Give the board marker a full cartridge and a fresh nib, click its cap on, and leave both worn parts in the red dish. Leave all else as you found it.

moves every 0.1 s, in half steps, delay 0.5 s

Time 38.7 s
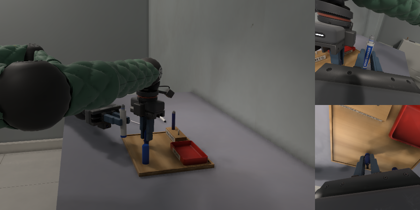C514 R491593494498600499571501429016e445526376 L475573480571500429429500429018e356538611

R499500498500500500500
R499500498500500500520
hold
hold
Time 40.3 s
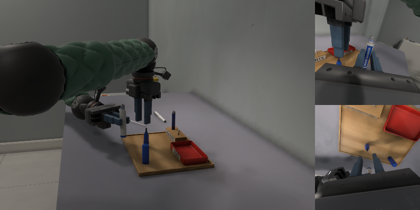C514 R487575491500600499570500429030e445519373 L475572480571500429429500429018e356538611

R474510480
R490524491
R499520498
R499506498
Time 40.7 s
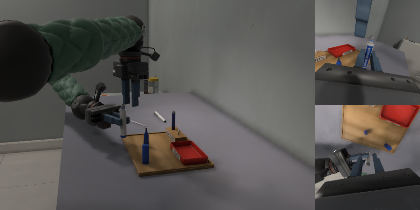C514 R476559484500600499570499429030e442510362 L475572480571500429429500429018e356538611

hold
hold
R499496498502500499479
hold
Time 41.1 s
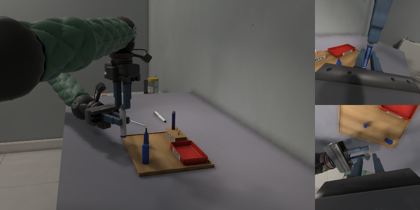C514 R473563481500600498570498429030e441510360 L475573480571500429429500429018e356538611

R499498498
hold
hold
hold
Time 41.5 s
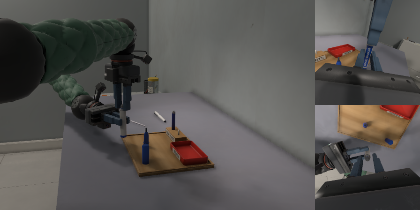C514 R473563481500600498570498429030e442511360 L475572480571500429429500429018e356538611

R497492499
R497480499
R497448499
R500418500
R498404501
R500404500503506501500
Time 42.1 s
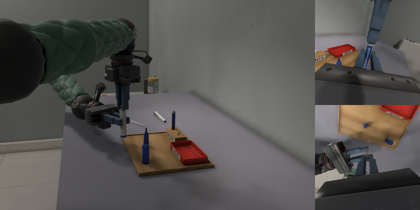C514 R473563481500600498570498429011e442511360 L475573480571500429429500429018e356538611

R520410496513530505500
R546422491524556510500e495492487
R565464484529568516500e500516478
R571508483529568518500
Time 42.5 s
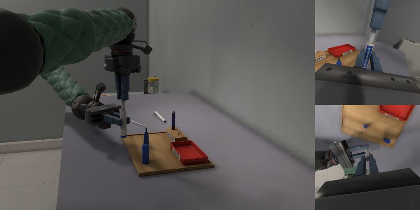C514 R474553481500600498570498429011e441507360 L475573480571500429429500429018e356538611

R572544485527568523500
R565560486526566526500
R562566487526566530500
R562562487525564533500
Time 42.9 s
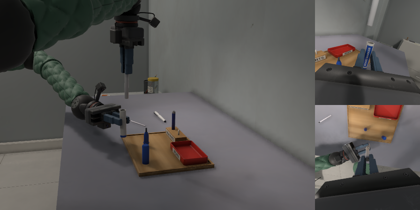C514 R478534481497600508553508415011e439500358 L475573480571500429429500429018e356538610

R564564486523564538500
R564562486522560541500
R564564488521558545500
R563564489520556548500
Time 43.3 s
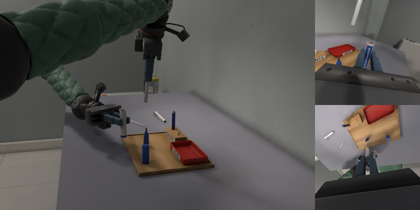C514 R496544478490594534495534406011e440514349 L475573480571500429429500429018e356538611

R562562487519552551500
R559562486518550553500
R548570491519546555500
R533576495516538549500e505570528
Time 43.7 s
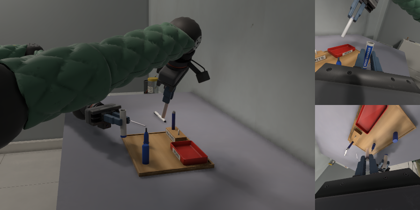C514 R508556475485584553449539423011e440525346 L475573480571500429429500429018e356538611

R516562497509522531500
R502536499
R496516500
hold
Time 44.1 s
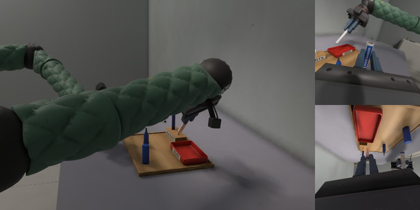C514 R522571472480568571412520457011e441539346 L475573479571500429429500429018e356538611

R498498501
hold
hold
hold
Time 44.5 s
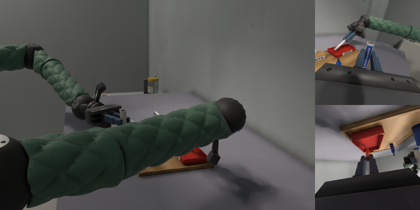C514 R527584472479557579403499474011e440548347 L475573479571500429429500429018e356538611

hold
hold
hold
R496494502
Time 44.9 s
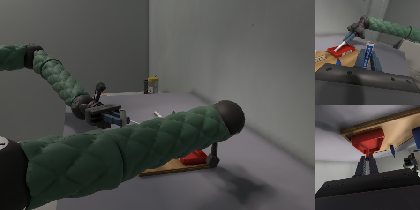C514 R527585472479557579403500474011e440549347 L475573479571500429429500429018e356538611

hold
hold
hold
R497496499500500500521
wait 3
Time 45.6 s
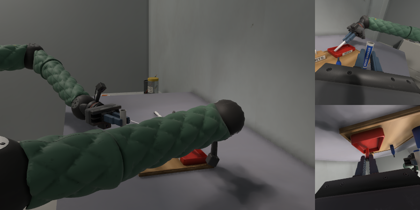C514 R527585472479557579403500474011e440549347 L475573479571500429429500429018e356538611

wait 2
R496482510498494490500
R491454525492480471500
R486446543486464452500
R480460556483452440500
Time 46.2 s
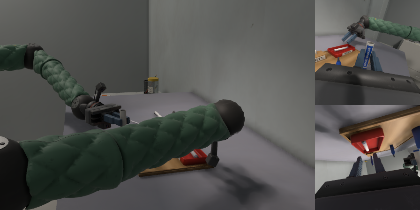C514 R527585472479557579403500474032e440549347 L475573479571500429429500429018e356538611

R478480566480442437500
R480486567476436438500
R479484568475432441500
R480484565475430445500
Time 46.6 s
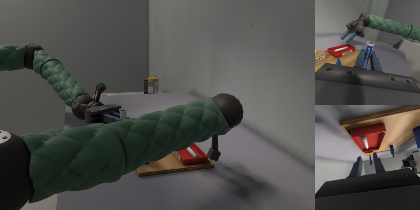C514 R526581474479561576406509468032e441545349 L475573479571500429429500429018e356538611

R479482563475428452500
R479482563473424457500
R479482563471422462500
R479484563469420467500
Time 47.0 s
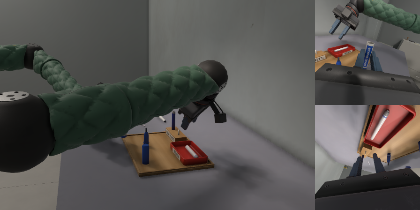C514 R523576487483580558439538431032e444535363 L475573480571500429429500429018e356538611

R481486562468420475500
R481490562465418480500
R483496548473436487500
R490502522487468495500
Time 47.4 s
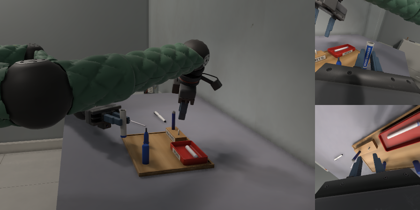C514 R519573502490594534499534406032e446525382 L475573480571500429429500429018e356538611

R497504499
hold
hold
hold
